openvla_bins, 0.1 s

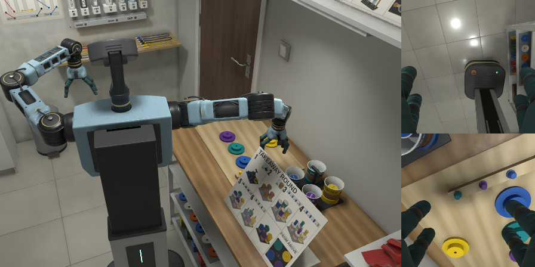R 333 68 1659, -3 72 69, -100 -3 -1, 83, tips 19 -50 131, 19 50 131, -19 50 131, -19 -50 131. L -559 -195 1681, -2 79 61, 97 -12 19, 112, tips 19 66 131, 19 -66 131, -19 -66 131, -19 66 131. Base. Camera 1207, 2 -79 -61

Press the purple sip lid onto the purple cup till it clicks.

117 122 142 125 120 122 191 128 128 128 128 128 128 128 128 128 128 128 128 128 128 128 128 128 128 255 128 128 128 128 128 128 128 128 128 128 128 128 128 128 128
